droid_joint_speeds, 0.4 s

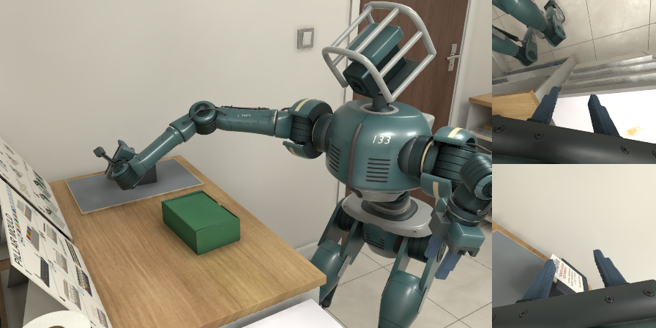R joints 102 57 -138 58 -144 106 61, 405 -724 152, -44 -90 1, -48 25 84, 62. L joints 117 82 -97 121 115 -95 -3, 340 309 162, 0 -25 -97, 71 68 -18, 48. Torso joints 260. Base. Camera 1164 559 709, -68 -63 -39, -67 74 -1

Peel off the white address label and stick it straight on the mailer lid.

[-0.37, -0.12, 0.07, -0.30, 0.12, -0.18, 0.15, 0.44, 0.00, 0.00, 0.00, 0.00, 0.00, 0.00, 0.00, 0.57, 0.000, 0.000, 0.000, 0.000]
